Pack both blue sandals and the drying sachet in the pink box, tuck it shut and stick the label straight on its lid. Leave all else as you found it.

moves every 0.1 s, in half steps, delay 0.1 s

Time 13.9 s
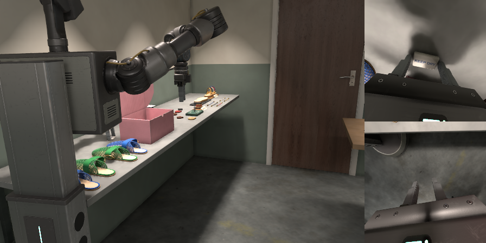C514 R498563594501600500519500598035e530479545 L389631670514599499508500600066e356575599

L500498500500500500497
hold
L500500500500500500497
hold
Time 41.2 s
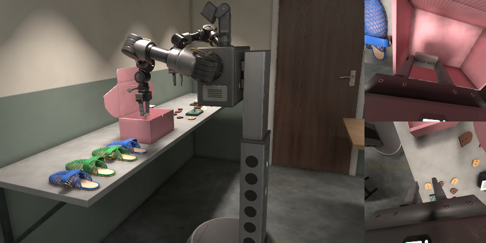C514 R490563741501600501408500539035e545479762 L442599665500600500539500592054e442502610

L491612505
L491606505500500500500
L491596505
L494572502e504548515
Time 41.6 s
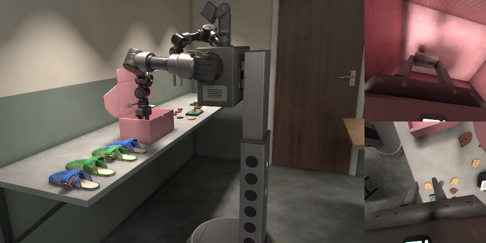C514 R490563741501600501408500539035e545479762 L440621666500600500539500592054e442519614

L498550501
L500528500
L502520499
L499510498
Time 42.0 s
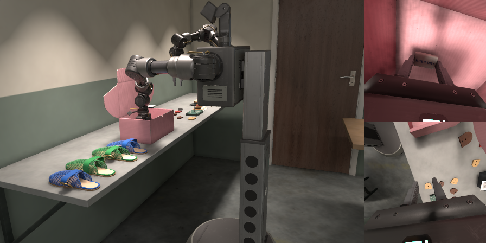C514 R490563741501600501408500539035e545478762 L440628666500600500539500592054e443523616

L499504498500500500518
hold
hold
hold
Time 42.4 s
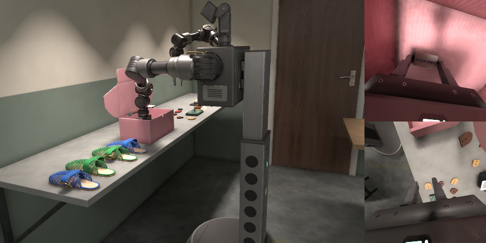C514 R490563741501600501408500539035e545479762 L439629666500600500539500592072e443524616

hold
hold
L500472500
L500444500
L500414500
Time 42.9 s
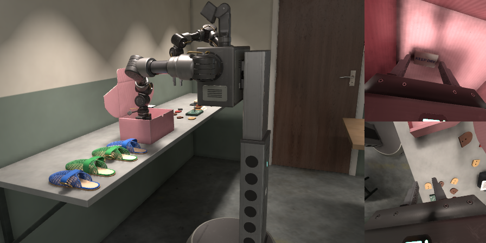C514 R490563741501600501408500539035e545479762 L439626666500600500539500592072e443523615

L500396500
L500380500
L499374498500498500483
L496378485500486500500e504410468
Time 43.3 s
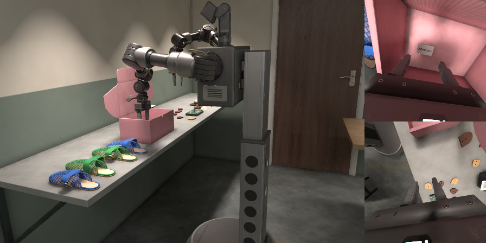C514 R490563741501600501408500539035e545479762 L439601666500600500538500592072e442504611

L492394465500468500500
L482430434499442498500
L473464410499420498500
L469488396499408498500
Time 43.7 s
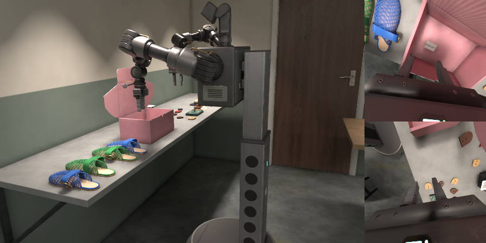C514 R490563742501600501408500540035e545479762 L436585655500600500502500600055e438494597

L469500396500406500500
L473514404500406500500e473512410
L480534414500404500500e482510426
L489564428499404498500e482532443
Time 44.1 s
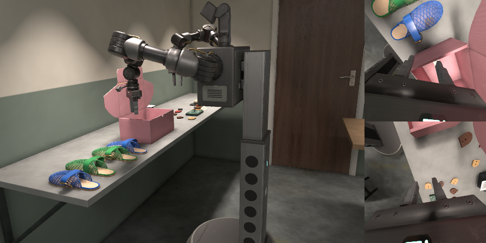C514 R490562741501600501408500539035e545479762 L431587637499600501446499584055e433496581

L493588444499410498500
L496594462500434500500
L496582478500462500500
L500562492500484500500
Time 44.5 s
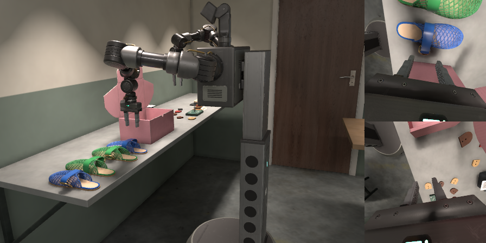C514 R490563741501600501408500540035e545479762 L430603626500600500410500544055e429506572

L501544498
L502522501
hold
hold
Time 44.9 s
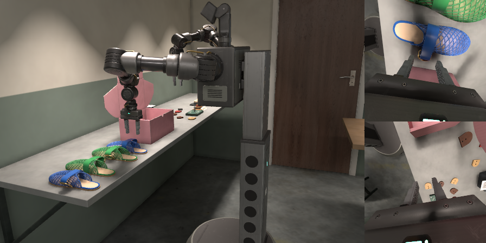C514 R490563741501600501408500539035e545479762 L430611626500600500409500540055e428513572

hold
L500518500500498500500
L500536500
L502544499
L500538500
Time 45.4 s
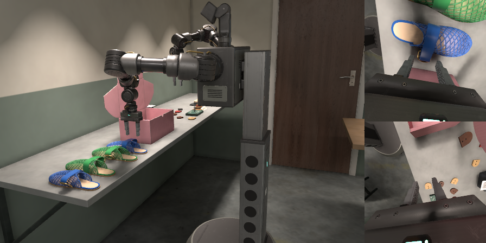C514 R490563741501600501408500539035e545479762 L430616626500600500408500540055e428518573

L500534500
L500526500e503512512
L502516499e503504510
Le501500502
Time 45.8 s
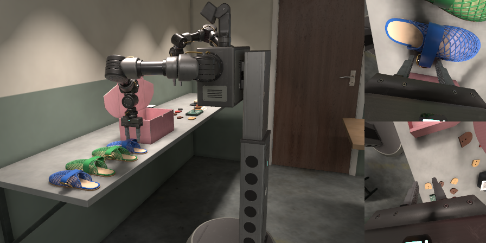C514 R490563741501600501408500539035e545479761 L430622626500600500408500540055e428521574

hold
hold
hold
L500498500500500500497
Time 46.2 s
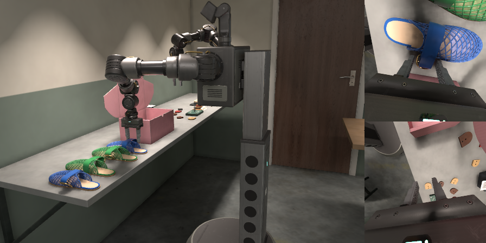C514 R490563741501600501408500539035e545478762 L430623626500600500408500540055e428521574

L500498500500500500497
L500500500500500500497
L499500498500500500497
L499500498500500500497
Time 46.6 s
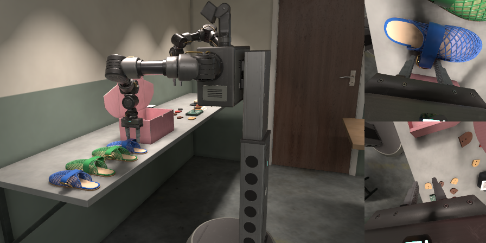C514 R490563741501600501408500539035e545478762 L430622626500600500408500540050e428521574

L500500500500500500497
L500500500500500500497
L500500500500500500497
L500500500500500500497
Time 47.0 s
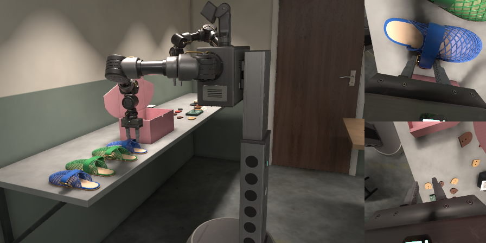C514 R490563741501600501408500539035e545478762 L430623626500600500408500540043e428521574

L500500500500500500497
L500500500500500500497
L500498500500500500497
L502498499500500500497
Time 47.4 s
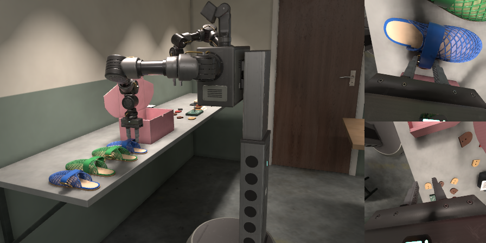C514 R490563741501600501408500539035e545478762 L430623626500600500408500540037e428521574

L502500499500500500497
L500500500500500500497
L500500500500500500497
L500500500500500500497
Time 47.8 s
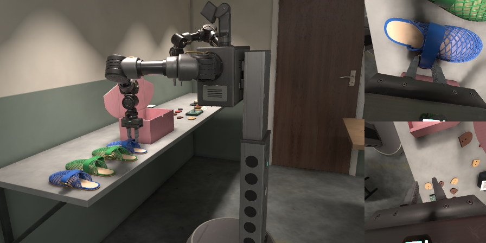C514 R490563741501600501408500539035e545478762 L430622626500600500408500540032e428521574

L500500500500500500497
L500500500500500500497
hold
L500492500500500500497
L500478500500500500497
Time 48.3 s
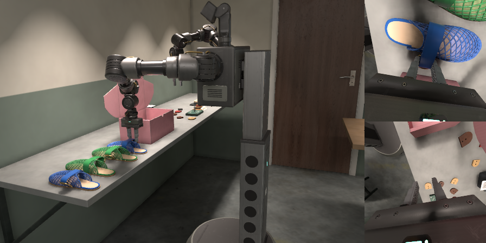C514 R490563741501600501408500539035e545478762 L430622626500600500408500540029e428520574

L503454497500500500497
L513430494500500500497
L523408492500500500497
L528394490498500501497
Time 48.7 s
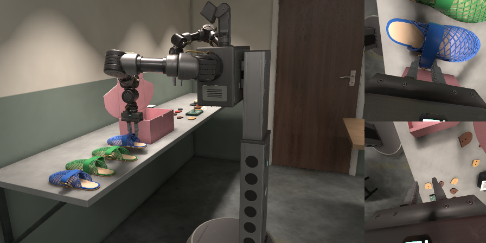C514 R490563741501600501408500539035e545478762 L431612625500600500408500540029e428515572

L535384492499508502497e514412484
L543380498501522502497e520408490
L548392522501546504497e525414514
L545416558500572506497
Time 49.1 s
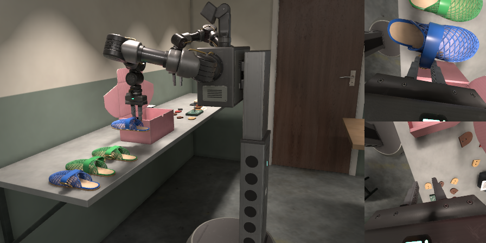C514 R490562741501600501408500539035e545479762 L440586625498600501415498553028e432494569

L534450594498588507497
L521476621498596507497
L511496632498596507497e538488624
L510504634496596507497e547490626
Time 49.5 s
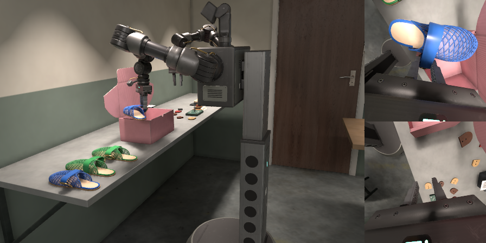C514 R490563742501600501408500540035e545479762 L445580647495600502465496594027e438488590

L510502628496592509497e554494620
L509500616498584507497e554498605
L506500596498570507497
L502502576498554507497
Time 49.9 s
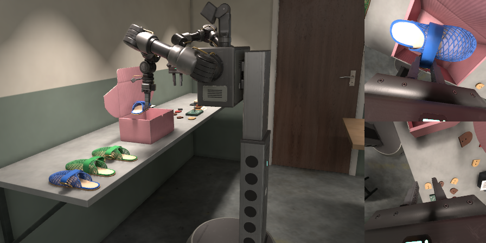C514 R490562741501600501408500539035e545478761 L447580671492600503524499597027e449488612

L501502548499534504497
L500500521501516502497
L499498502501504502497
L499498498502500501497
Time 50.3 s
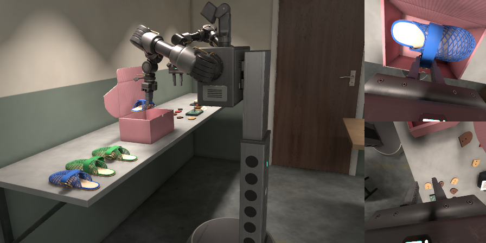C514 R490563742501600501408500539035e545479762 L447581678491600503539501592026e452488617

L499498498502500501497
L500498500502498501497
L500500500500498500497
L500500500500500500497
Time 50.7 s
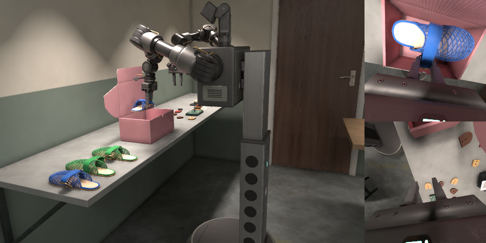C514 R490563741501600501408500539035e545479762 L447581677490599504538500592025e452488617

L500500500500500500497
L500502500500500500497
L496520501500500500497
L493544504501500502497
L487568506502500501497
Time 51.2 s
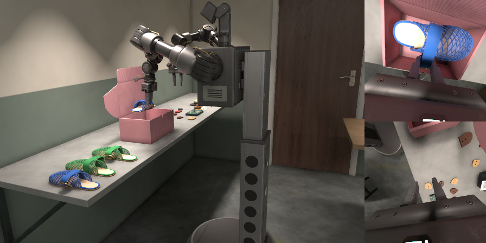C514 R490563741501600501408500539035e545479762 L447582678491600503539500592025e452489618

L486584508502500499497
L484592509500500500497
L484592511501502502497
L486588508502502501497
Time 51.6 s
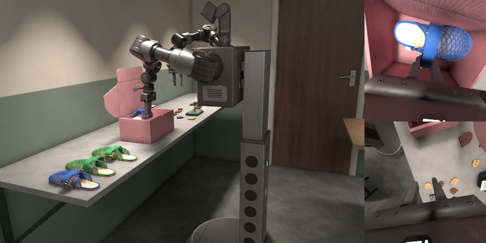C514 R490563741501600501408500540035e545479762 L444598679491600504539500592024e450501621

L487580506502500501497e494576510
L488566503501500502497e498562509
L492548502501500502497
L497534503502500501497
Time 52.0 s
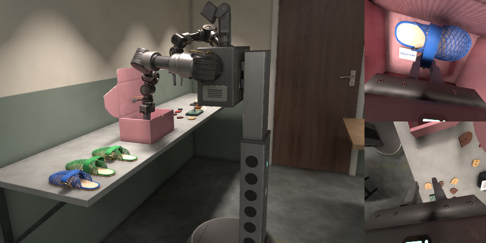C514 R490563741501600501408500539035e545479762 L441615681490599504539500592024e450516624

L499524502502500499497
L498514501500500500497
L498506499500500500527
hold
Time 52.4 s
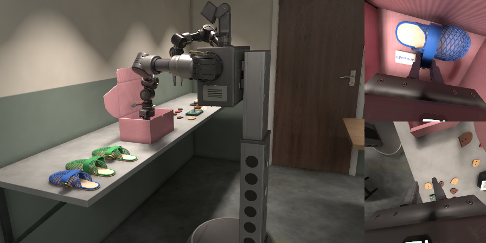C514 R490563741501600501408500539035e545479762 L441621681490599504539500592023e450520625

L500498500
hold
hold
hold
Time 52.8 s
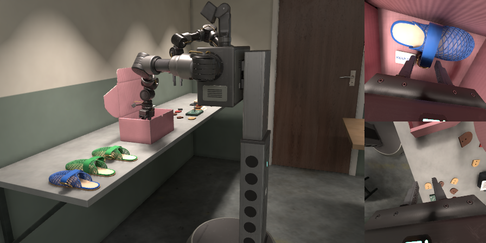C514 R490563741501600501408500539035e545479762 L440621681490599504539500592050e450520625

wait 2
L503474497
L505444496
L507414496
L511396493
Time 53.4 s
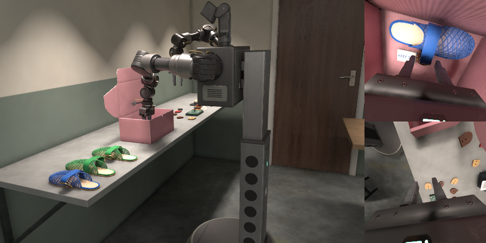C514 R490563741501600501408500539035e545479762 L441614681490599504539500592050e449513623

L511380489500498500500
L506380476500494500505
L491412436499484498500
L471454396501474496500
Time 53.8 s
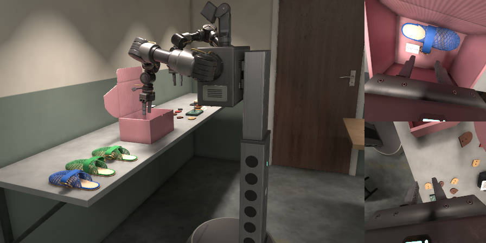C514 R490563742501600501408500539035e545479762 L443590677490599505537499593055e447497614

L458488371501468496500
L451506362501466496500
L451514360501466496500
L454512363501466496500
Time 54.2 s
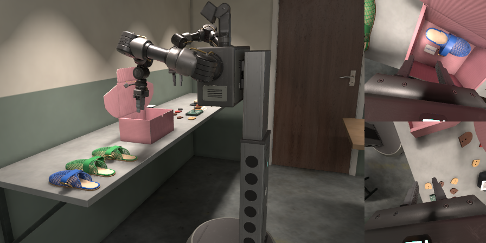C514 R490563741501600501408500539035e545479762 L435588655491600504518498598055e437496596

L456510365501464496500e472508369
L456510363501464496500e483506372
L454512363501464496500e492506367
L453512361501466496500
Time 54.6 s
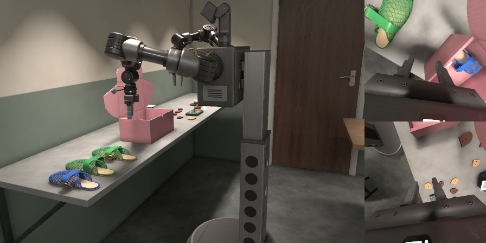C514 R490563741501600501408500540035e545479762 L425590623493600503490496599055e430498561

L454512365499466498500
L454510363499466498500
L454510365499464498500
L454510363501464496500e530514392
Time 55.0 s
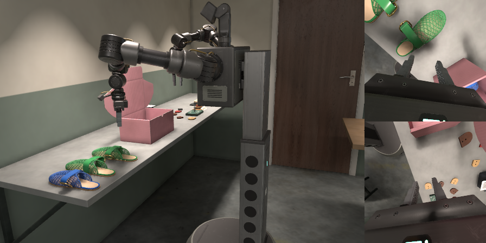C514 R490563741501600501408500539035e545479762 L417592599495600502469496595055e432501542

L454510365501466498500e534512406
L452510364499466498500
L454512363499466498500
L454510365499464498500
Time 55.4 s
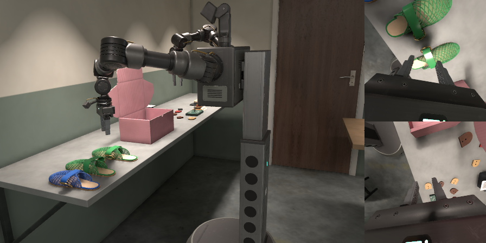C514 R490563741501600501408500539035e545479762 L406595568497600502444496583055e441505517

L454510365499464498500
L452510364498464499500e526512458
L454512365498466499500e517510472
L452512364498466499500e512508482
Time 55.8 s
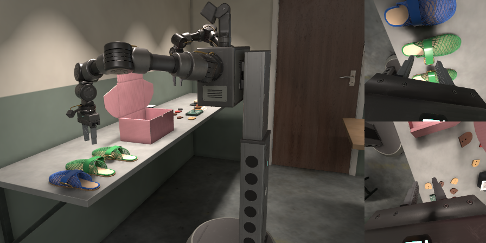C514 R490562741501600501408500539035e545479762 L397597540498600501425498566055e446509507

L454514365499466498500
L454518372498466499500
L465536402498474499500
L474554437498484501500
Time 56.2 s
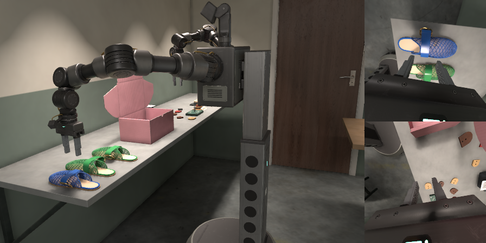C514 R490563741501600501408500539035e545479762 L389600516500600501413499549055e446511507

L486554473498492501500
L493542491
L498522501
L501508502
